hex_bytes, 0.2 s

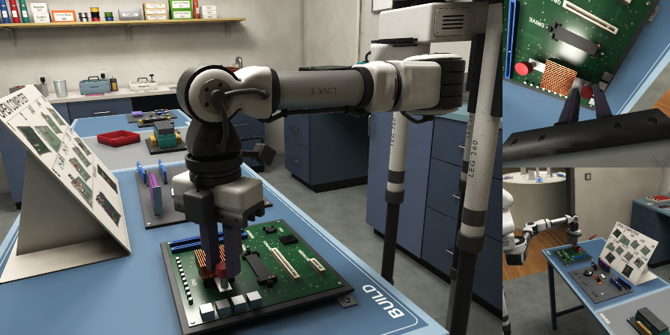R -50 272 447, 0 100 0, 83 0 -56, 23. Base. Camera 335, -1 30 95, 100 5 0

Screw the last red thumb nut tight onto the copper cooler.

800800800802807248C9B800800800
